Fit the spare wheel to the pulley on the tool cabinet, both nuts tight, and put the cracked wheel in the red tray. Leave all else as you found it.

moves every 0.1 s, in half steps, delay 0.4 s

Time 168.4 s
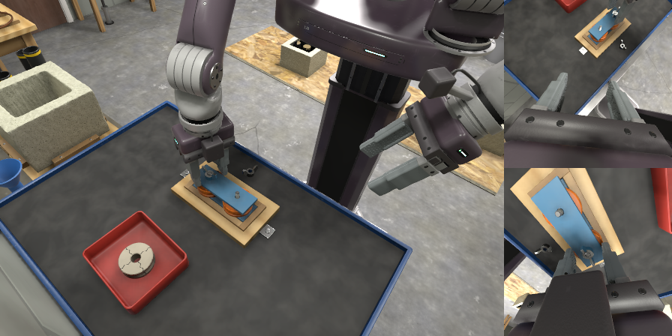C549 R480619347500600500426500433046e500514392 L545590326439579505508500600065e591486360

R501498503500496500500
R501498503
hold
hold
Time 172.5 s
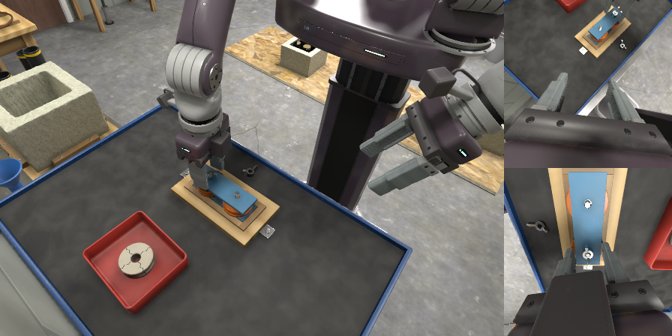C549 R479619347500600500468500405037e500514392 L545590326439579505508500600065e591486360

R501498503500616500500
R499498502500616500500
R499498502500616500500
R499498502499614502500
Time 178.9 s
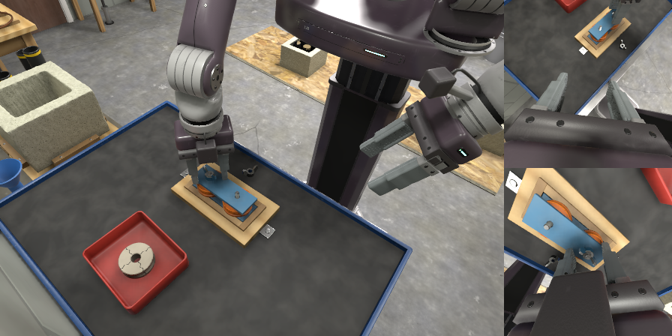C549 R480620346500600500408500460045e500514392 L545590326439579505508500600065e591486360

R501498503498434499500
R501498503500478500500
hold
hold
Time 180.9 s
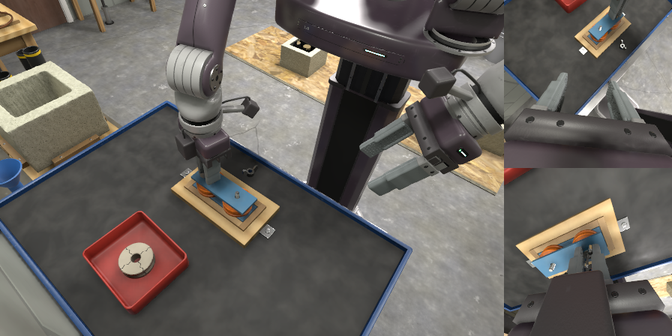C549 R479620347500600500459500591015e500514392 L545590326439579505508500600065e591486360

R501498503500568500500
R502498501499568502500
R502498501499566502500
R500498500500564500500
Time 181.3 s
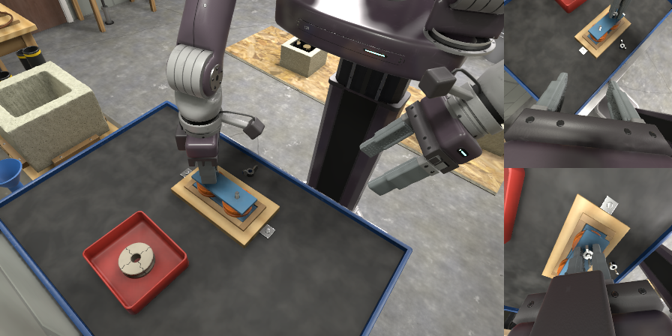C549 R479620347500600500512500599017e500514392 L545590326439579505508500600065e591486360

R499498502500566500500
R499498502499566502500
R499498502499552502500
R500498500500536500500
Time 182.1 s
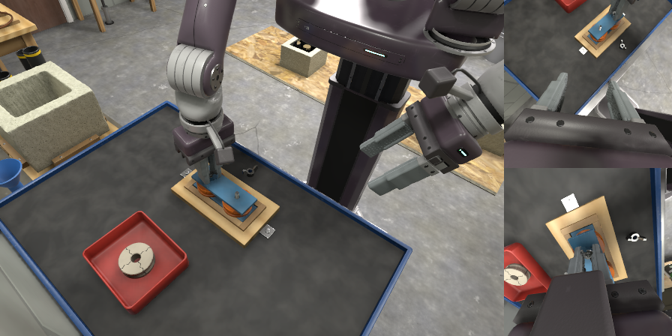C549 R480620347500600500582500557016e500514392 L545590326439579505508500600065e591486360

hold
R501498503500498500530
hold
hold
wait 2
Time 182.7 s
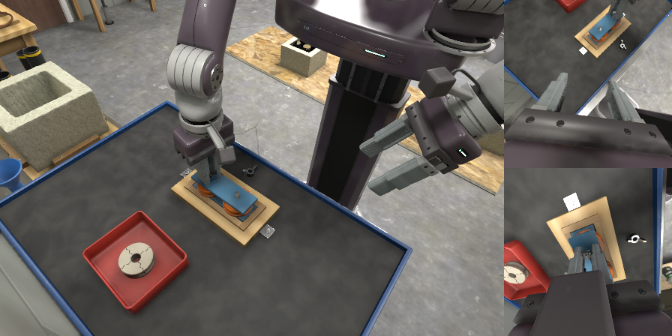C549 R479620347500600500577500564015e500514392 L545590326439579505508500600065e591486360

hold
R501490503
R501472503
R502456505500496500500
R507452508500482500500
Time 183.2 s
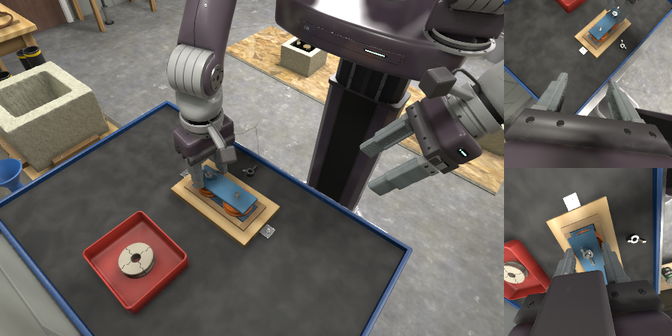C549 R480620347500600500576500564045e500514392 L545590326439579505508500600065e591486360

R517460512500460500500
R527484519501432498500
R533506524501414498497
R537512526500406500500
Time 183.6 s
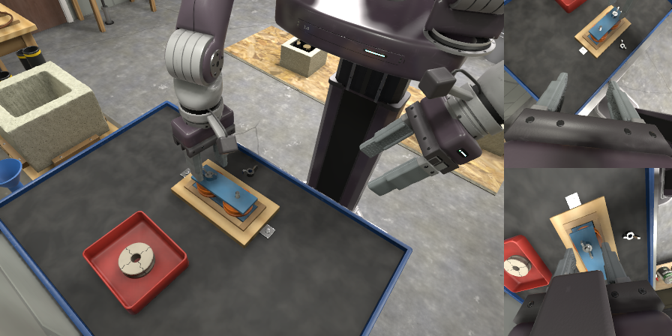C549 R480612347500600500573500569045e502508395 L545590326439579505508500600065e591486360

R539512526500404500497
R539512526501404498500
R539512526501406498500
R537512526499408497500
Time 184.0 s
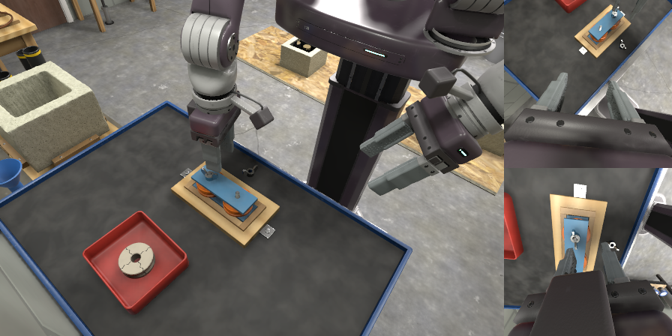C549 R487611351499600500520500598042e505504397 L545590326439579505508500600065e591486360

R534512522499414497500
R527510519500432500500
R518504515500454500500
hold
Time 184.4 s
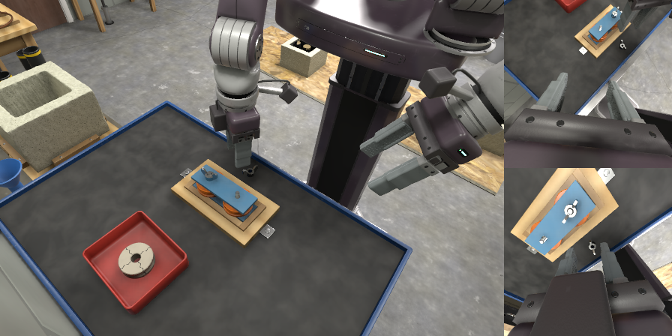C549 R496614356500600500450500587041e509503398 L545590326439579505508500600065e591486360

R503500503501496498500
hold
hold
R498510504499516502497
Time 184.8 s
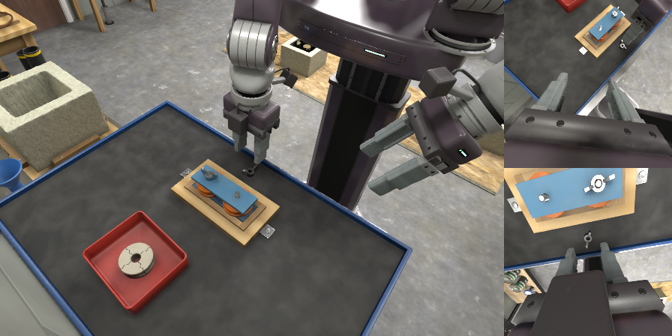C549 R500616359500600500423500563041e511502398 L545590326439579505508500600065e591486360

R498524504499534502500
R501538503500544500500
R501544503500548500500
R501540503500536500500
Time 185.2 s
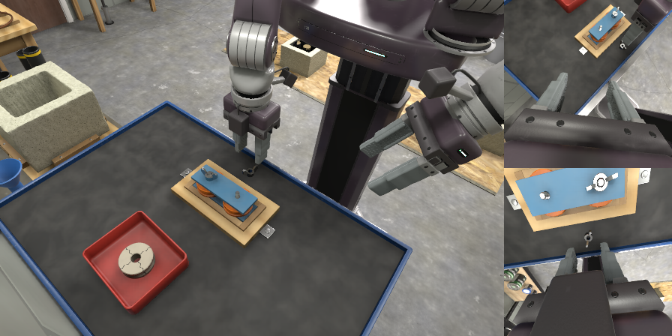C549 R500617359500600500426500567038e511503397 L545590326439579505508500600065e591486360

R499534502499518502500
R498530504497506501500
R500524504
R500512504500500500500
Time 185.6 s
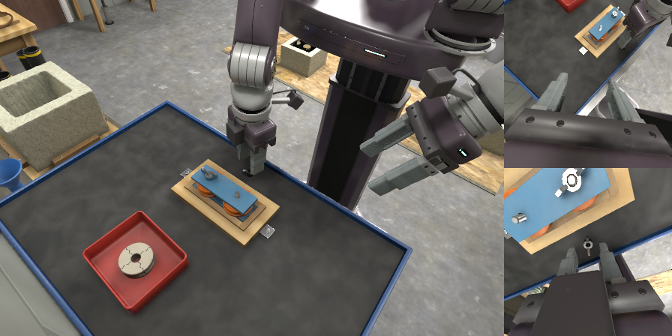C549 R500626359500600501450500587038e510510394 L545590326439579505508500600065e591486360

R501502503500500500462
hold
hold
hold
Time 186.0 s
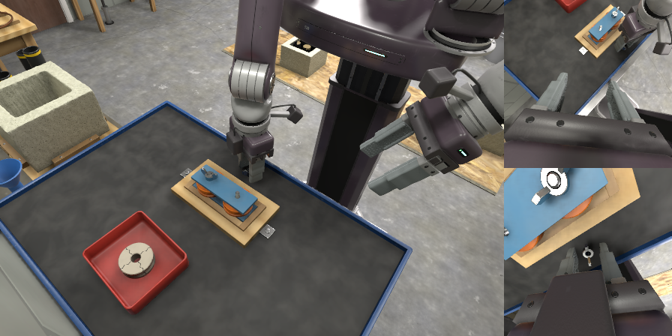C549 R500631359500600500453500588038e510514392 L545590326439579505508500600065e591486360

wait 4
R499498502
hold
R499498502
hold
hold
R501480503500498500500
R501462503500488500500
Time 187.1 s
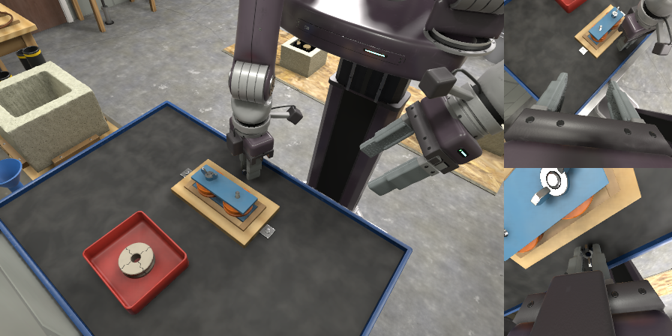C549 R500631359500600500453500588016e510514392 L545590326439579505508500600065e591486360

R501452503500454500500
R499452502500422500500
R499450502501404498500
R499450502501398498500
R499454497500396500500
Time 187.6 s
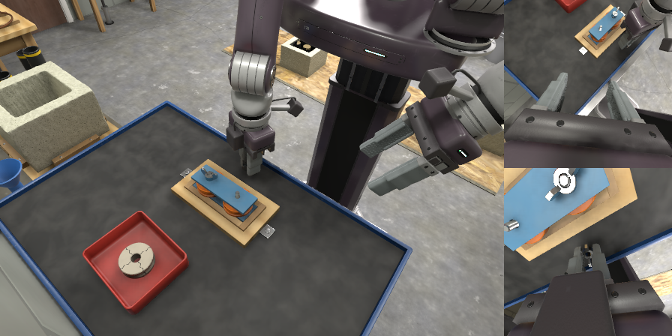C549 R500625359500600500439500579016e510508395 L545590326439579505508500600065e591486360

R496458489500394500500
R493466477500396500500
R489476462500396500500
R486488449500396500500
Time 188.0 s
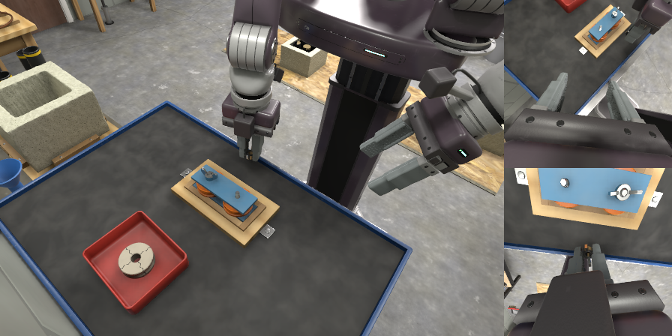C549 R500614359500600500401500516016e511501398 L545590326439579505508500600065e591486360

R485496442500398500500
R483498437498398499500
R484500438498402499500
R487500452498420499500
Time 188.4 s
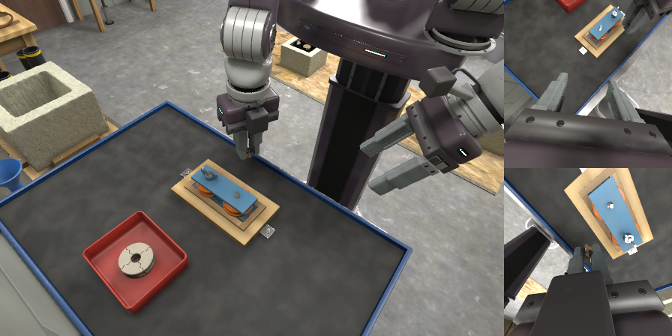C549 R497609350500600500420500441016e511502396 L545590326439579505508500600065e591486360

R490498469498446499500
R496498485497472501500
R499498497
hold
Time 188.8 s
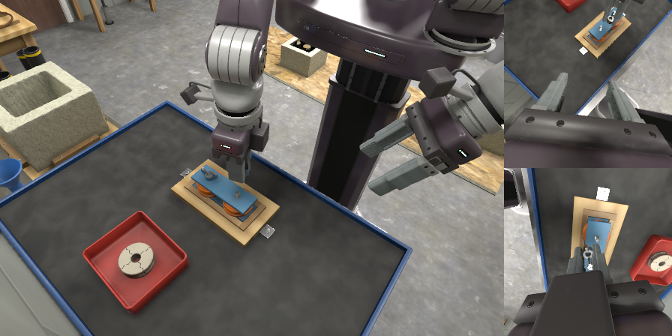C549 R494609337500600501478501403016e509510390 L545590326439579505508500600065e591486360

hold
hold
R499504502
R501508503
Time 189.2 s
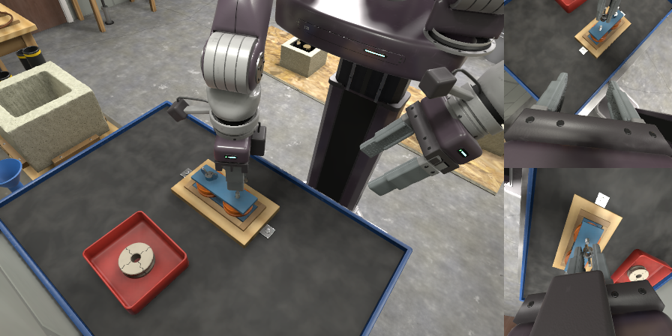C549 R493609335500600500490500401016e509511389 L545590326439579505508500600065e591486360

R500510504
R500508504
R500508504
R500510504
R500510504
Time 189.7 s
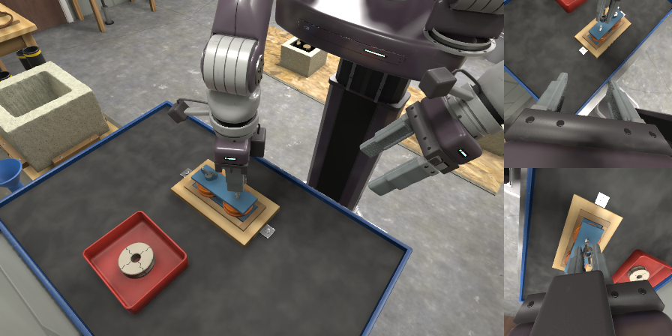C549 R493611335500600500490500401016e509512389 L545590326439579505508500600065e591486360

R501508503
R501508503500496500500
R500510504500482500500
R500508504500468500500
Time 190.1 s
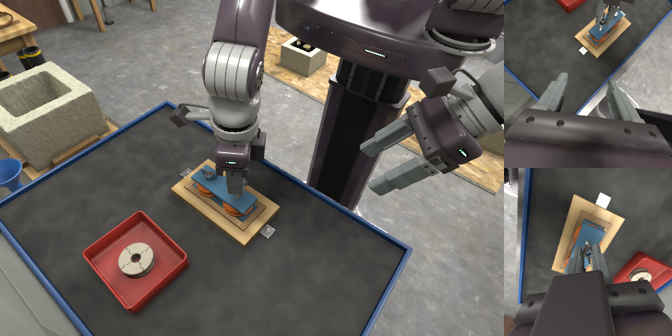C549 R493613335500600500490500401016e509514388 L545590326439579505508500600065e591486360

R499506502500464500500
R499506502498464499500
R499506502498462499500
R500508504500462500500
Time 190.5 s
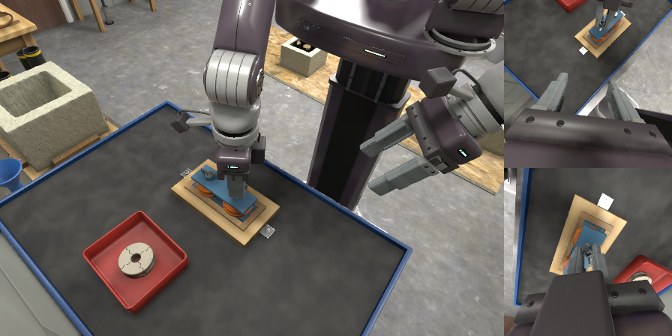C549 R494615335500600500499500400016e509515388 L545590326439579505508500600065e591486360

R500508504500464500500
R501506503500468500500
R501502503500480500500
hold
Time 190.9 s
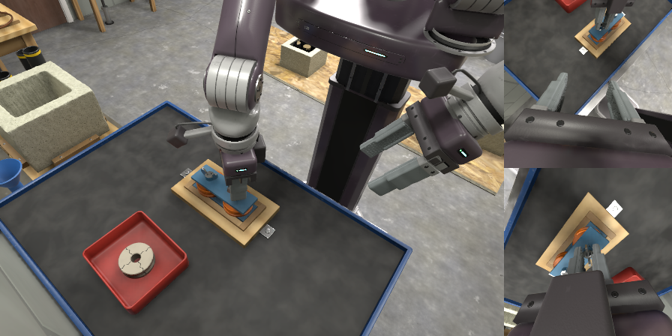C549 R493617335500600500528500404016e509517387 L545590326439579505508500600065e591486360

hold
R501500503500550500500
R501500503500600500500
R501500503500618500500
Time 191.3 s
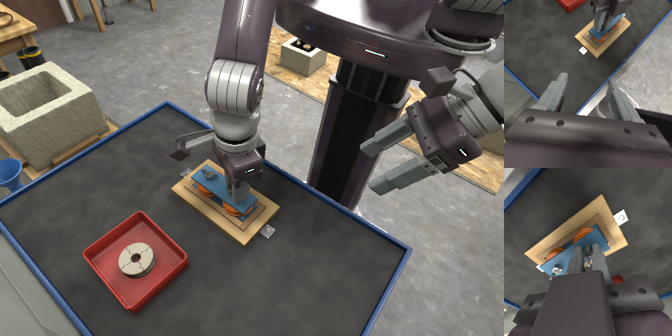C549 R493618335500600500546500411016e509517387 L545590326439579505508500600065e591486360

R499500502500618500500
R499500502500618500500
R499500502500620500500
R499500502500620500500
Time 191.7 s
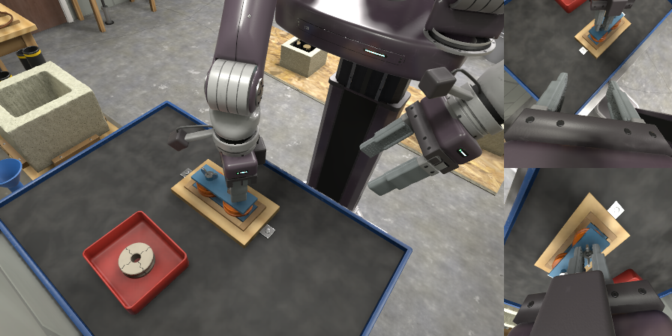C549 R493618335500600500500500400016e509517387 L545590326439579505508500600065e591486360

R499500502502618501500
R499500502502616501500
R499500502499616502500
R499500502499618502500
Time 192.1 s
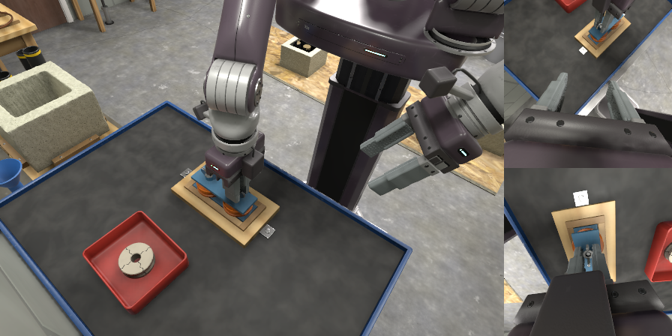C549 R493618335500600500421500438016e508517387 L545590326439579505508500600065e591486360

R499500502499618502500
R499500502499618502500
R499500502500618500500
R499500502500618500500
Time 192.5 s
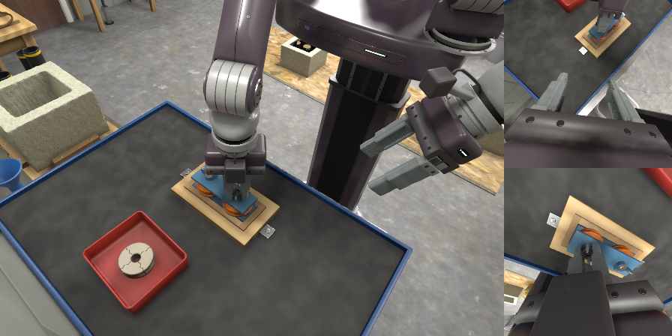C549 R494618335500600500403500522016e508517387 L545590326439579505508500600065e591486360

R499500502501618503500
R498500504501618503500
R498500504500600500529
R498500504500518500500
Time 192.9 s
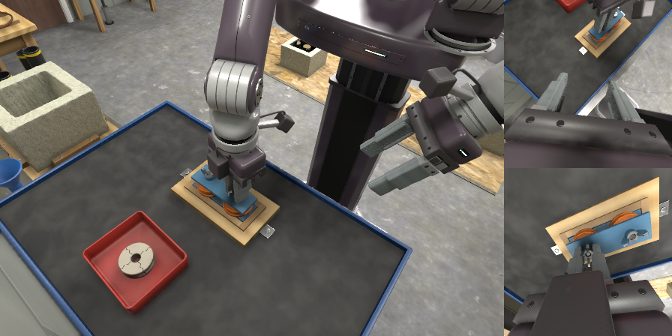C549 R494618335500600500457500590016e508517387 L545590326439579505508500600065e591486360

R499498502500432500500
R501496503498392499500
R501498503498384499500
R500498504500384500500
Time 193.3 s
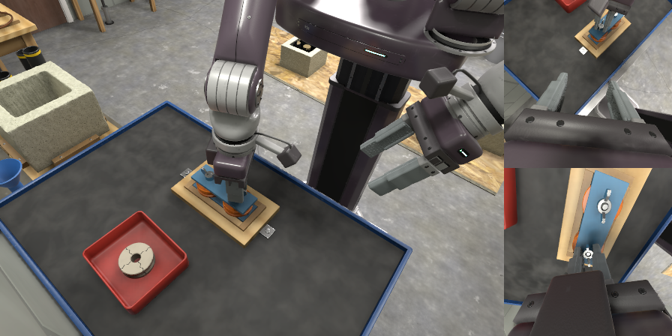C549 R493619335500600500530500595044e508518387 L545590326439579505508500600065e591486360

R501498503500386500500
R499498502501386498500
R499498502501384498500
R500498504500386500500
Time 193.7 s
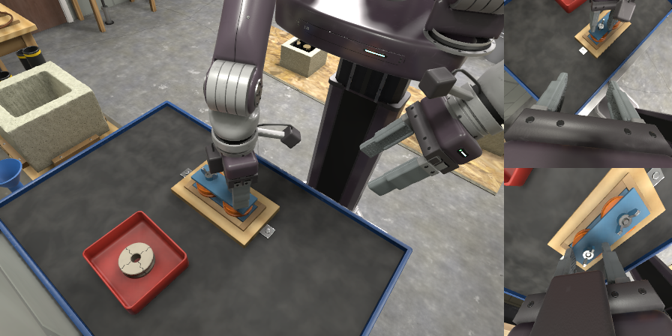C549 R493619335500600500453500588045e509517387 L545590326439579505508500600065e591486360

R500498504498386499500
R501498503499386497500
R499498502500384500500
R498498504500386500500
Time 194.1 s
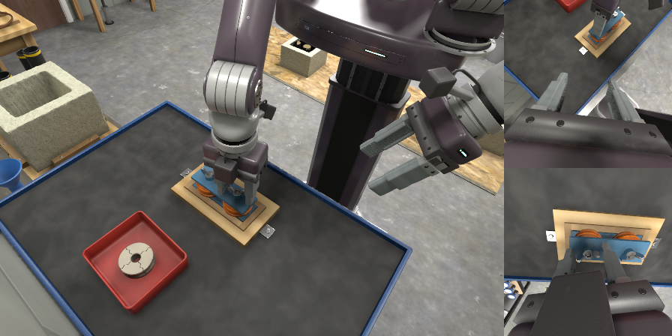C549 R493618335500600500402500521045e509517387 L545590326439579505508500600065e591486360

R500498504500386500500
R501498503498386499500
R501498503498392499500
R499498502500434500500
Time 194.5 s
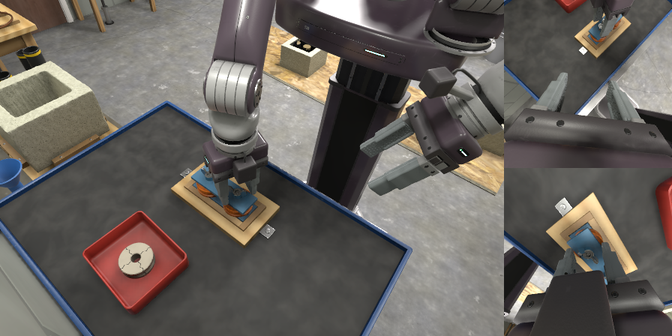C549 R493618335500600500421500438045e508517387 L545590326439579505508500600065e591486360

R499500502500478500500
hold
R500498504
R500496504500508500460
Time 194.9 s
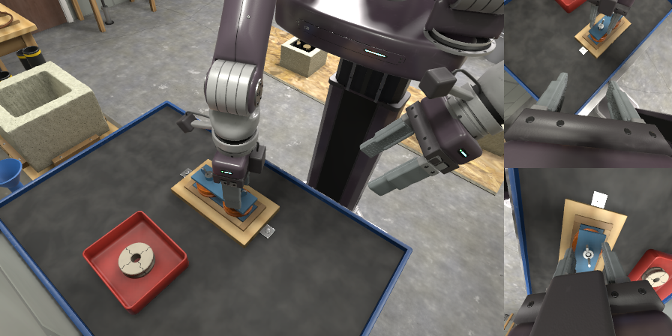C549 R494618335500600500489500401045e509517387 L545590326439579505508500600065e591486360

R501498503500548500460
R499498502500592500460
R498498504500612500483
R499498502501614503500
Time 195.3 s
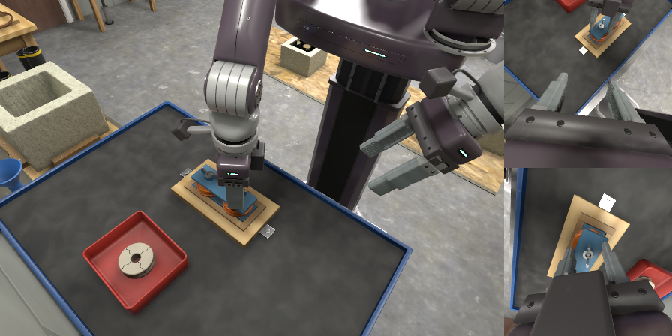C549 R493618335500600500492500400045e509517387 L545590326439579505508500600065e591486360

R499498502502614501500
R499498502500616500500
R501498503499616502500
R500498504499614502500
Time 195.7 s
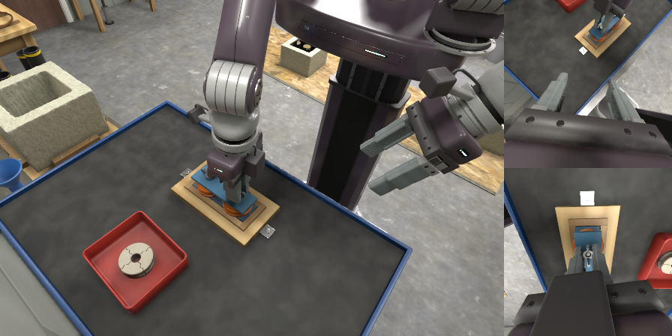C549 R494618335500600500432500427016e509517387 L545590326439579505508500600065e591486360

R500498504500614500500
R500498504500616500500
R500498504500614500500
R500498504502614501500
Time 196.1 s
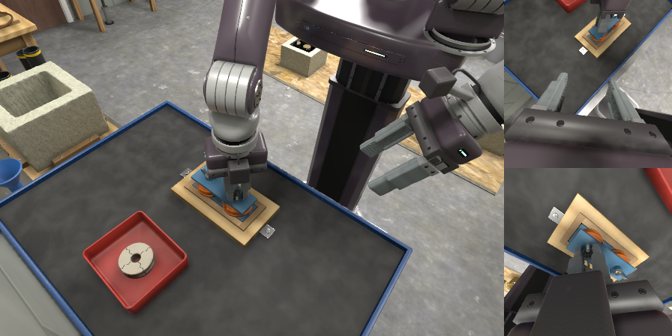C549 R493618335500600500400500506016e509517387 L545590326439579505508500600065e591486360

R500498504502614501500
R501498503499614502500
R501498503499614502500
R501498503500600500529
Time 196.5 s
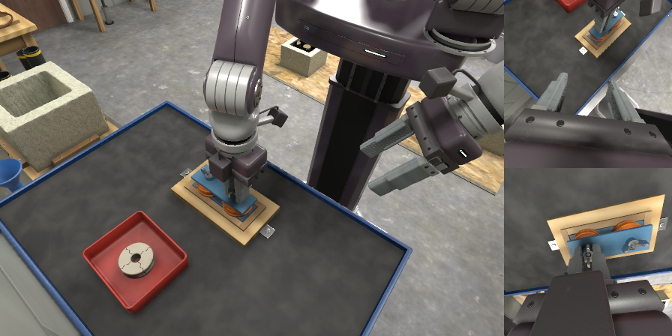C549 R493619335500600500440500580016e508517387 L545590326439579505508500600065e591486360

R501498503500518500500
R499498502500432500500
R498498504500392500500
R498498504500384500500
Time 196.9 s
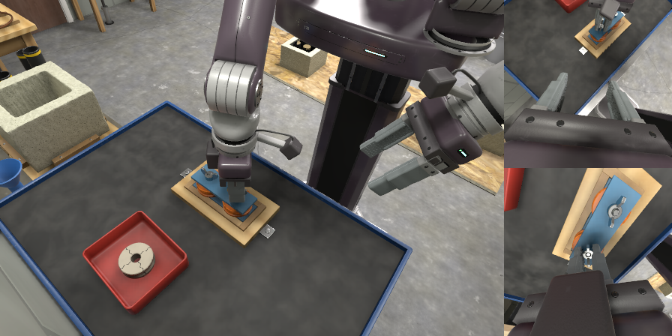C549 R493619335500600500521500598019e508517387 L545590326439579505508500600065e591486360

R501498503499386497500
R501498503499386497500
R498498504500386500500
R498498504500386500500
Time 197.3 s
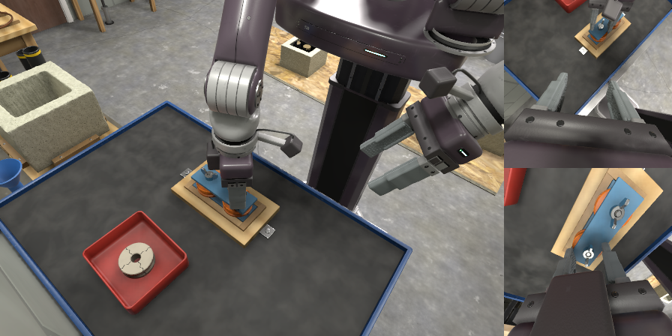C549 R493619335500600500473500596045e509517387 L545590326439579505508500600065e591486360

R501498503500386500500
R501498503500386500500
R501498503501386498500
R499498502499386497500
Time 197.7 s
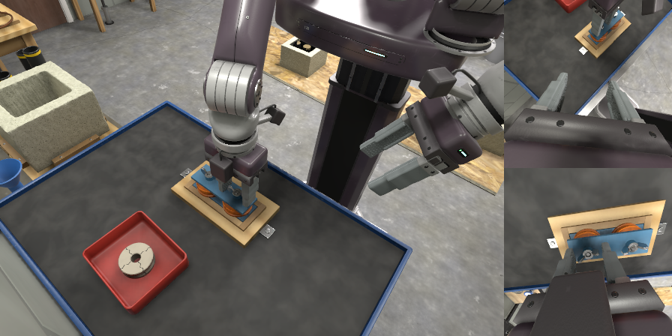C549 R493619335500600500409500542045e508517387 L545590326439579505508500600065e591486360

R498498504498384499500
R500498504500384500500
R501498503500386500500
R501498503498402499460
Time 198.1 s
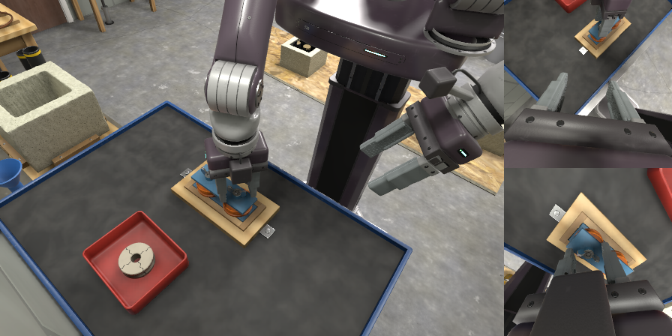C549 R494618335500600500409500458045e508518387 L545590326439579505508500600065e591486360

R501498503500482500460
R499500502500568500466
R499500502500608500500
R499500502500616500500
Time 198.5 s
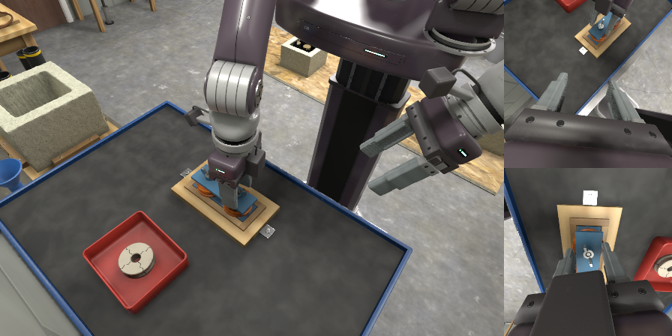C549 R493618335500600500473500404045e509517387 L545590326439579505508500600065e591486360

R499500502499616502500
R498500504501616503500
R498500504500614500500
R501500503500614500500
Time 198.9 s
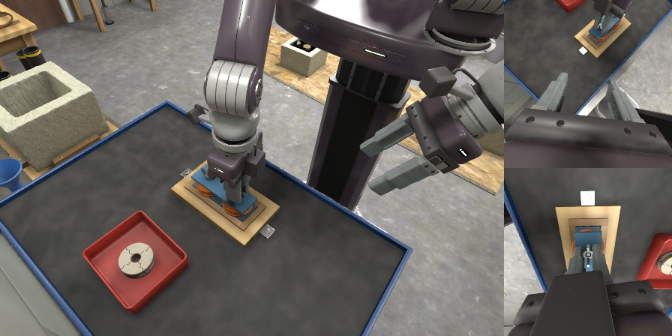C549 R494618335500600500432500427016e508518387 L545590326439579505508500600065e591486360

R501500503500614500500
R501500503500616500500
R501500503501614503500
R501500503501614503500
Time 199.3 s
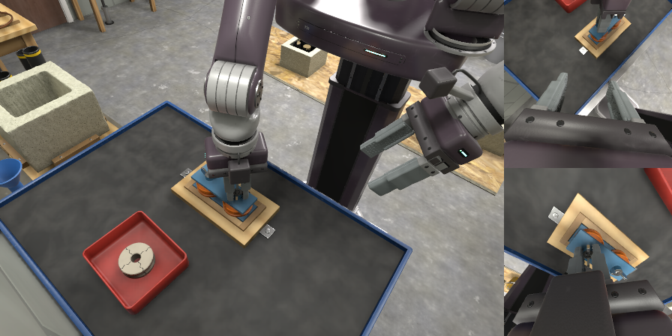C549 R493619335500600500400500505016e508517387 L545590326439579505508500600065e591486360

R501500503500616500500
R501500503500616500500
R501500503499616502500
R501500503499606502500
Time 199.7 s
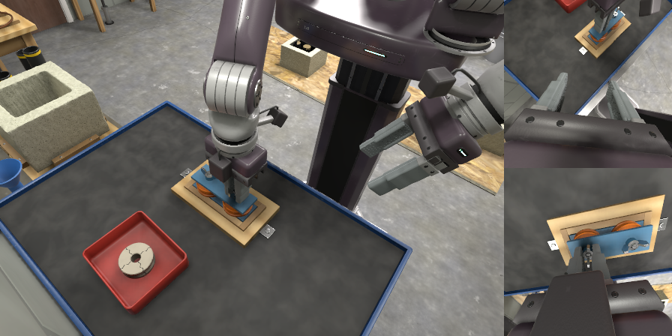C549 R493619335500600500440499580016e509518387 L545590326439579505508500600065e591486360

R501500503500566500500
hold
hold
hold
